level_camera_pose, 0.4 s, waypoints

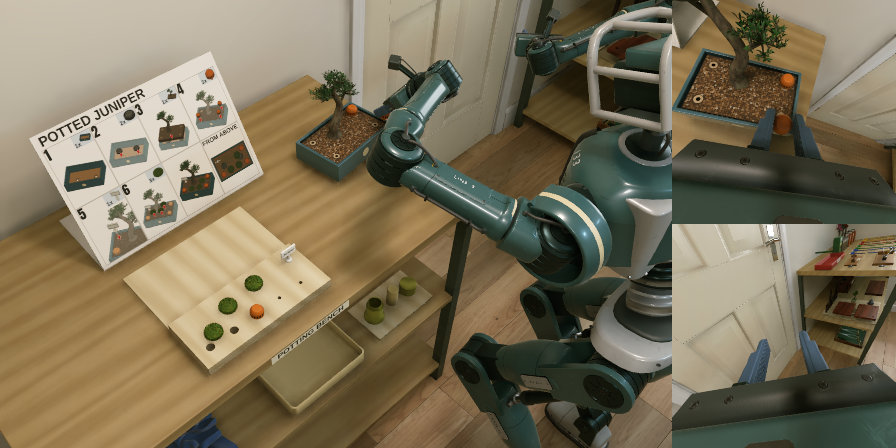R 505 1007 1570, 15 30 94, 99 -4 -15, 42. L 108 1023 1293, -53 72 44, 64 0 77, 26. Base. Camera 1957, 0 74 67, 100 0 0
R626752643515530594599496485042 L527756573447572544564500577026 B500500500

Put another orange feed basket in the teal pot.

L525757575447572544564499577022
